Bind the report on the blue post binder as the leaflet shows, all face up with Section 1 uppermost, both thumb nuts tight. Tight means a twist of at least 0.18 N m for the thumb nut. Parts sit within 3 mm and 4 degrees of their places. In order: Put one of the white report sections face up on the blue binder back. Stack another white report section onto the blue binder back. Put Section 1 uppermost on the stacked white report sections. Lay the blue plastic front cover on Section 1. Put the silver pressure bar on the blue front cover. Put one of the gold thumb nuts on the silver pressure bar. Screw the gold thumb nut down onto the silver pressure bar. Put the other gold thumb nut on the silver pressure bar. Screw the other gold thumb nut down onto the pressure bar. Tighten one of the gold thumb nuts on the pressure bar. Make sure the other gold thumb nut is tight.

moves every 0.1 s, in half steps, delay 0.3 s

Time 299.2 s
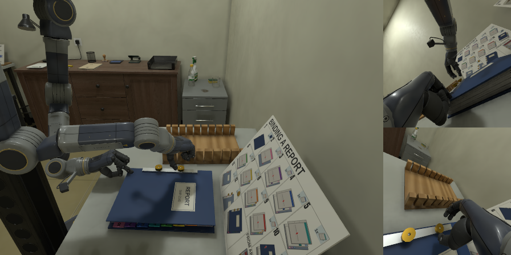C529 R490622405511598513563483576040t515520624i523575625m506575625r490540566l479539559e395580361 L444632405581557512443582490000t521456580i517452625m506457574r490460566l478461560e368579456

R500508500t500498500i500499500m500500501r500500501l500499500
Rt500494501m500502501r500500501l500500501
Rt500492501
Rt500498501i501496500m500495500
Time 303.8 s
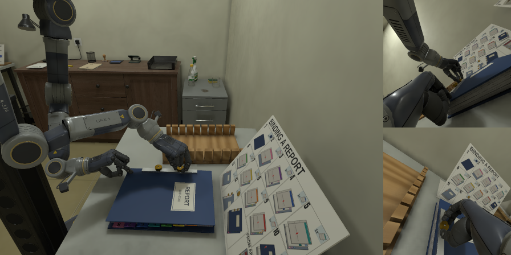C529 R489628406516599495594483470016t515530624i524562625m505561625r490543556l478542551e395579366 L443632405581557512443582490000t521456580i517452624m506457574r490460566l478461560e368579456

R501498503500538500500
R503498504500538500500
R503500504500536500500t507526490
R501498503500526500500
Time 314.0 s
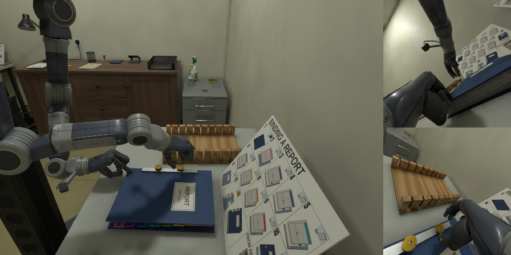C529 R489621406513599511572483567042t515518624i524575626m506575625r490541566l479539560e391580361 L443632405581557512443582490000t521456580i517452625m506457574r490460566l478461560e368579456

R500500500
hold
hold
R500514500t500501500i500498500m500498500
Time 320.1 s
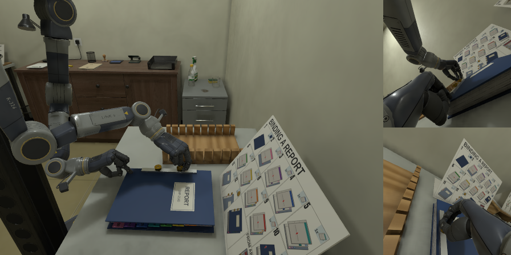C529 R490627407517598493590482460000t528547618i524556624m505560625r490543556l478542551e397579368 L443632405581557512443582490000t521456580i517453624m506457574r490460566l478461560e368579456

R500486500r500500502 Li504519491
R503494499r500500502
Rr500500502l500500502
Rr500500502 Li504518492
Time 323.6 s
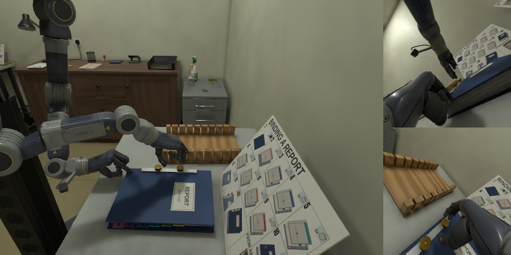C529 R481621406510599504588490547042t515518625i524576626m507575625r490540566l479539560e384580360 L443632405581557512443582490000t521456580i517452625m506457574r490460566l478461560e368579456

R483502502496440503500
R484500500496440503500
R484500500495442502500
R483500502495442502500 Li503515493
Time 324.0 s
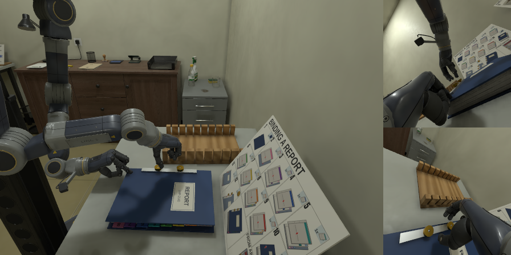C529 R477621407505600505559493580042t515518625i524576626m507575625r490540566l479539560e387580361 L443632405581557512443582490000t521456580i517453624m506457574r490460566l478461560e368579456

R483500502495442502500
R483500502496442503500
R484502500496446503500
R487500500495454502500
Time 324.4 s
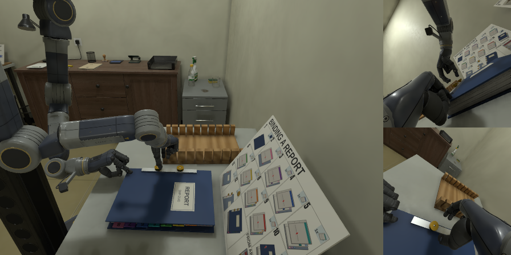C529 R473621407502600503518496598042t515518625i524576626m507575625r490540566l479539560e396579362 L443632405581558512443582490000t521456580i517452624m506457574r490460566l478461560e368579456

R490500501497464501500
R493500501497474501500
R495500502497484501500 Li503516493
hold
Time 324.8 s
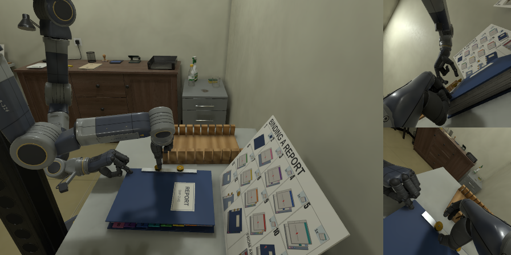C529 R470621407501600501479500598042t515518625i524576626m507575625r490540566l479539560e406577363 L443632405581558512443582490000t521456580i517452625m506457574r490460566l478461560e368579456

hold
hold
R500516500t500504500i500498500m500499500
R499530497t501513498i499494499m500495499r500500499l500501498
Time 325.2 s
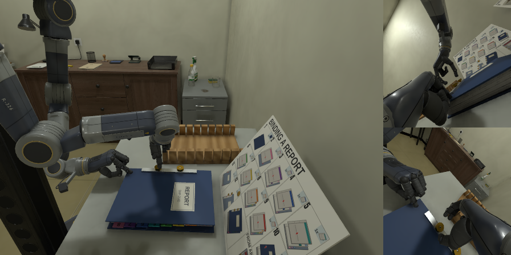C529 R469621407500600500469501595042t515518625i524576626m507575625r490540566l479539560e409576363 L443632405581557512443582490000t521456580i517452624m506457574r490460566l478461560e368579456

R498532499t500505499i500498499m500498499r499500500l500500499 Li503515493
R500526500t501512497i499493499m500493499r500500498l500500499
R500514500t500496501i500499501m500499501r500500501l500500501
Rt500495501
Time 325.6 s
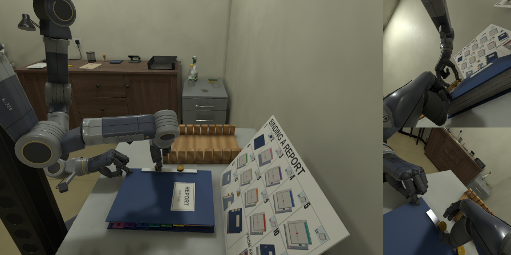C529 R469626407500600500469500595029t515527624i523571625m507572624r490540565l478539559e408576363 L443632405581558512443582490000t521456580i517452624m506457574r490460566l478461560e368579456

Rt499493501
Rt500503500i500494500m500495500 Li503516493
hold
Rt500505500i500493499m500495500
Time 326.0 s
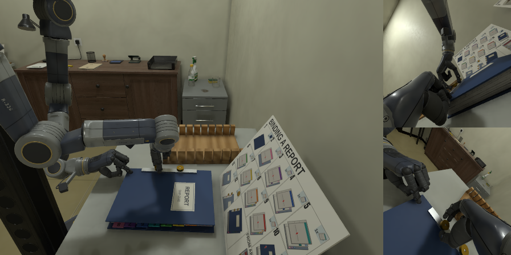C529 R469628407500600500469500595031t515524624i523570626m507570625r490540566l478539560e408576363 L443632405581558512443582490000t521456580i517452625m506457574r490460566l478461560e368579456

Rt500504500i500494500m500495500
Rt500504500i500499500m500495500
Rt500499500m500497500
Rt501510498i499493498m499496498r500500499l501500499
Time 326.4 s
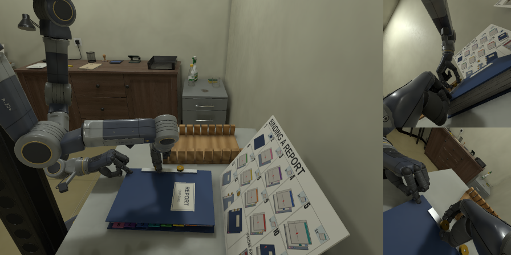C529 R469628407500600500469500595021t515528624i524564626m507564625r490540566l478539560e408576363 L443632405581558512443582490000t521456580i517452624m506457574r490460566l478461560e368579456

Rt501519494i499489496m499492496r500500497l501500497 Li503515493
Rt502520493i499489496m499491495
Rt501520493i498488496m500491496r500500497l501500497
Rr500500497
Rt501519494r500500497l501500498 Li503516493
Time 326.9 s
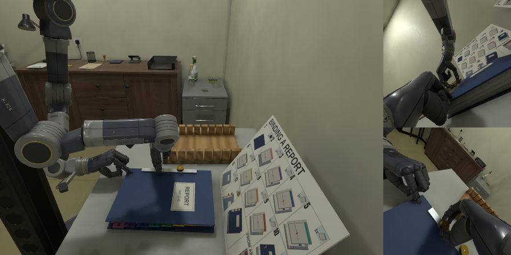C529 R469628407500600500469500595017t515530624i524562625m506562625r490540564l479539557e408576363 L443632405581558512443582490000t521456580i517452625m506457574r490460566l478461560e368579456

Rr500500497l500500498
R500500500500502500500
R500500500500508500500r500501497l500500498
R500500500500522500500
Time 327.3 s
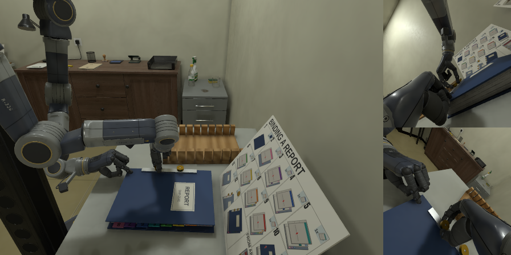C529 R469628407500600500470500595017t515530624i524562625m506562625r490540561l479539555e408576363 L443632405581558512443582490000t521456580i517452625m506457574r490460566l478461560e368579456

R500500500500538500500 Li503515493
R500500500500560500500r499501498l500501499
R502500501500584500500
R500500500500596500500
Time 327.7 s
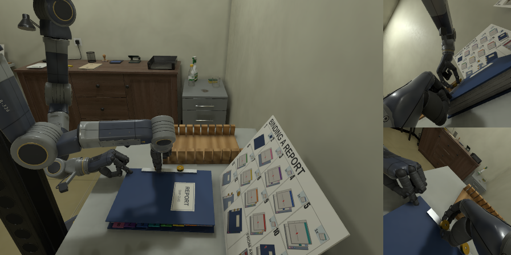C529 R469628407500600500482500598017t514530624i524562625m506562625r490541558l479539553e406577363 L443632405581558512443582490000t521456580i517452624m506457574r490460566l478461560e368579456

R500500500501596498500t503520494r500502499l500501499 Li503516493
R500500500501590498500t504524492i498487496m499489496
R500500500500584500500t504526490i498485495m499488495l500501499
R501500503500578500500t504527489m499487494
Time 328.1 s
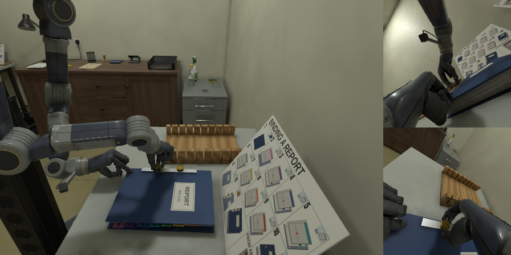C529 R469628407500600500544500590017t514530624i524562625m506562625r490542556l478540552e390580361 L443632405581557512443582490000t521456580i517452625m506457574r490460566l478461560e368579456

R501500503500576500500i497484494m500487494
R501500503500574500500
R501500503500574500500
R499500502499580502500
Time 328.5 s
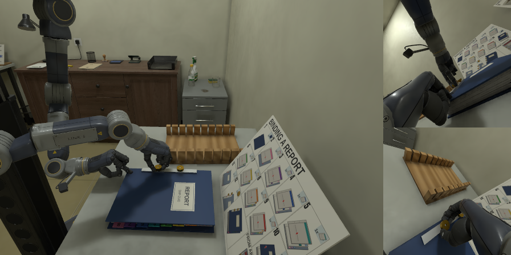C529 R469628407500600500589500546016t514530624i525561625m505562625r490543556l478542551e378580358 L443632405581557512443582490000t521456580i517452625m506457574r490460566l478461560e368579455

R502500501499586502500
R502500501500592500500t506527490
R502500501500600500500
R502500501499592502500
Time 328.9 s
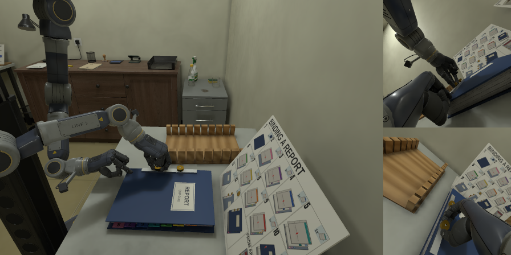C529 R469628407500600500599500489016t513530624i525561625m506562625r490543556l478542551e381580358 L443632405581557512443582490000t521456580i517452625m506457574r490460566l478461560e368579456

R500500500498570504500
R500498500499548502500t507528489
R500498500499530502500
R500500500499516502500
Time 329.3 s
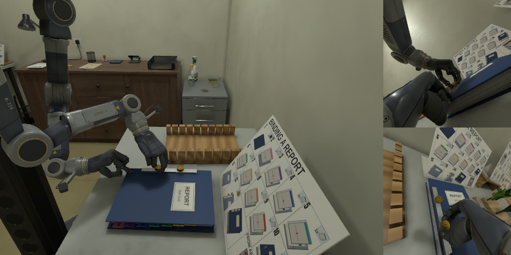C529 R469628407501600501570500429016t513530624i525561625m506562625r490543556l478542551e396579366 L443632405581557512443582490000t521456580i517452625m506457574r490460566l478461560e368579455

hold
Li503516492
hold
hold
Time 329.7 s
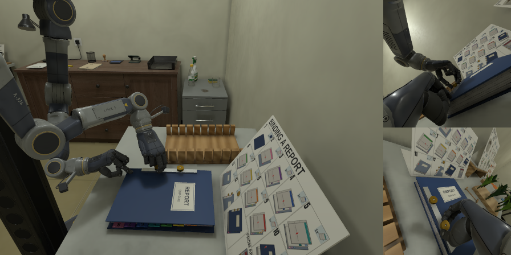C529 R469628407501600500555499416016t514530624i525561625m506562625r490543556l478542551e401578371 L443632405581558512443582490000t521456580i517452625m506457574r490460566l478461560e368579456

Rt504515496i498492498m500493498 Li503516493
Rt500501500i500499500m500499500 Li503515493
Rt500499500i500501500m500501500 Li503516493
Rt500498500i500502500m500503500 Li504517492
Rt500497499i500504499m500504499 Li504518492
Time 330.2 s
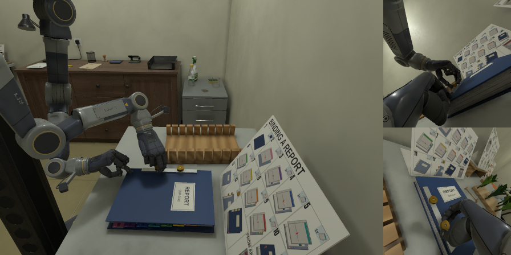C529 R469628407501600500555499416017t514529624i525562626m507562625r490543556l478542551e402578371 L443633405581558512443582490000t521456580i517452625m506457574r490460566l478461560e368579456

R500500500t501493500i500509500m500508500r500499502l500499501
R500500500t501491500i499512500m500510500r500496504l501498505
Rr500499505l501499504
Rt500497500i499504500r500499503l501498504
Rr500501504l500499504
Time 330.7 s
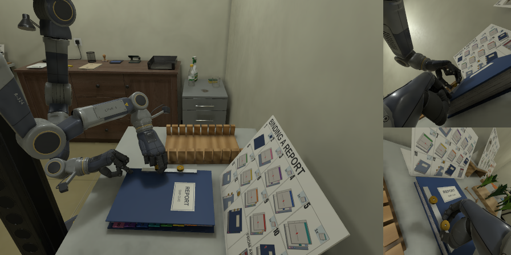C529 R469628407501600500555500416028t514525624i525567625m507568625r490543556l478541551e402578371 L443632405581557512443582490000t521456580i517452625m506457574r490460566l478461560e368579455

Rl500500504
Rr500501503
R500498500500494500500r500500502 Li504516492
R500496500500484500500l501500501
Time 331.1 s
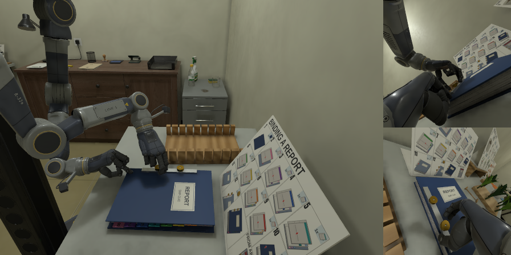C529 R469628407501600500555500416042t515518624i524576626m507575625r490541562l478539557e402578371 L443632405581557512443582490000t521456580i517452624m506457574r490460566l478461560e368579456

R500496500498468499500r500499501
R499496502496450498500r500499501 Li504518491
R497498501497432496500
R498500499498414495500
